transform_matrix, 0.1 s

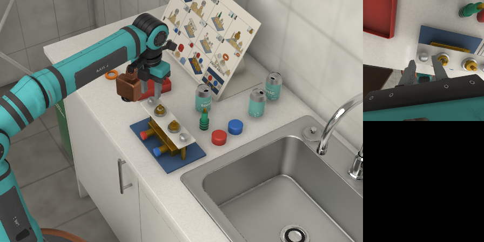R 467 285 138, 0 0 -100, 73 -68 0, 38. Camera 318 -1035 1335, 13 70 -71, 99 -17 2
matrix: 0.680 0.734 0.000 0.467 0.734 -0.680 0.000 0.285 0.000 0.000 -1.000 0.138; gripper: 0.038

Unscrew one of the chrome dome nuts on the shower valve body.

matrix: 0.679 0.734 0.001 0.468 0.734 -0.679 -0.001 0.285 -0.001 0.001 -1.000 0.133
